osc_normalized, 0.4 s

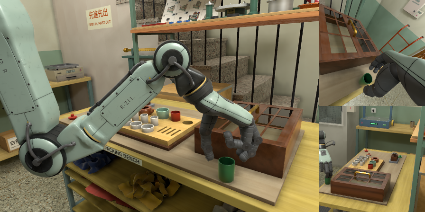R 322 -395 86, 0 0 -100, 51 -86 0, 57, tips 19 18 149, 31 94 150, 8 94 150, -13 48 79. Base. Camera -151 -499 351, 82 49 -29, 50 -87 -5

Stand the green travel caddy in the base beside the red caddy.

[0.019, -0.007, -0.058, 0.000, 0.000, 0.000, 0.16, -0.001, 0.032, 0.000, 0.000, -0.038, 0.000, 0.000, -0.032, 0.000, 0.000, 0.000, 0.000, 0.000, 0.000, 0.000]
